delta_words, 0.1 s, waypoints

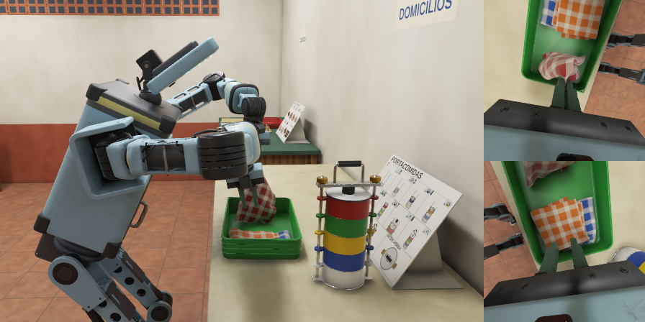R 25 423 1109, 17 96 21, 99 -17 -1, 25. L 45 362 1330, 2 99 -13, -100 1 -3, 3. Base. Camera 580, 0 25 97, 100 0 0

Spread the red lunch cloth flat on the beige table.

R right 0 L right 10 up 48 near 1 tipnear 5 ccw 2 tipright 1 open 3
